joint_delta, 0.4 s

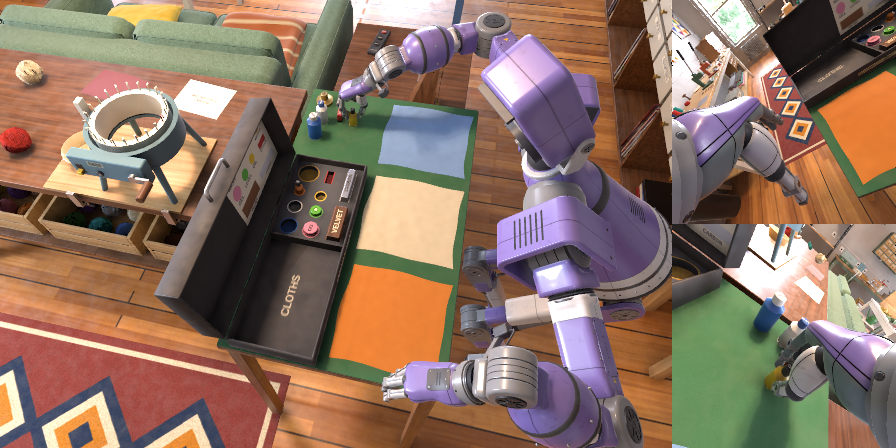R joints 124 71 -92 102 -115 57 -138, 588 -344 41, 0 0 -100, 100 -5 0, 19, tips 15 28 124, 24 62 126, 6 62 126, -10 40 62. L joints -15 67 96 118 93 -97 4, 325 482 208, 0 0 -100, -100 0 0, 96, tips 15 12 123, 21 -106 124, 4 -106 125, -13 -107 122. Torso joints 271. Base. Camera 401 717 1096, 13 -53 -84, -98 -18 -4

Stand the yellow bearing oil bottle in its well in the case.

R503500502501503504498485t501510498i499494498m500497499r500500496 B500500500
